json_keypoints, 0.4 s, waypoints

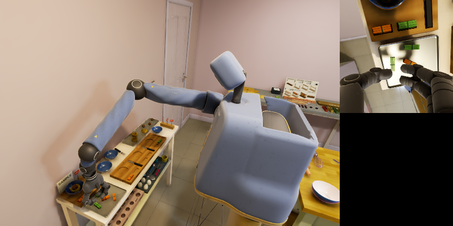R 669 308 65, -2 -6 -100, -27 -96 7, 16, tips 0 -20 159, 15 18 160, -15 18 161. Base. Camera 74 839 994, 30 -84 -46, -93 -36 5
{"arm": {"points": [672.2, 314.8, 184.3, 674.2, 324.8, 63.4, 664.4, 290.2, 65.7], "thumb": [0.0, -20.3, 159.1], "index": [15.2, 18.4, 159.8], "middle": [-15.2, 18.1, 160.6]}, "base": [0.0, 0.0, 0.000]}

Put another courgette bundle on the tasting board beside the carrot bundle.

{"arm": {"points": [675.4, 325.2, 166.9, 676.5, 336.4, 46.1, 669.4, 301.2, 48.1], "thumb": [0.0, -20.5, 159.2], "index": [15.2, 18.5, 159.7], "middle": [-15.2, 18.2, 160.6]}, "base": [0.0, 0.1, 0.000]}
